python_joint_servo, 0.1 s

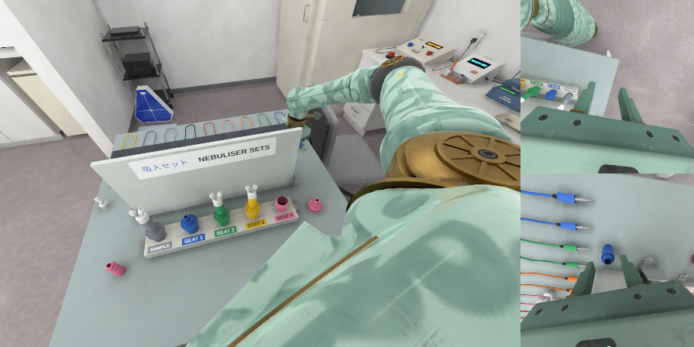R joints 86 69 -117 68 120 -66 -66, 426 -564 80, 2 1 -100, -98 18 -1, 45. L joints 120 70 -95 128 152 -124 72, 338 295 381, 1 0 -100, 50 87 0, 42. Torso joints 412. Base. Head -45 50. Camera 97 -54 625, 45 -45 -77, -71 -71 0
right.servo_j([1.503, 1.196, -2.050, 1.184, 2.100, -1.146, -1.149])
right.gripper.move(0.045)
left.servo_j([2.091, 1.216, -1.650, 2.226, 2.655, -2.160, 1.260])
left.gripper.move(0.042)
torso.move(0.412)
base.move(0.000, 0.000, 0.000)
head.move(-0.785, 0.874)

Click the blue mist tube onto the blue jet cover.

right.servo_j([1.433, 1.154, -2.044, 1.134, 2.097, -1.084, -1.178])
right.gripper.move(0.039)
left.servo_j([2.091, 1.216, -1.650, 2.225, 2.655, -2.160, 1.260])
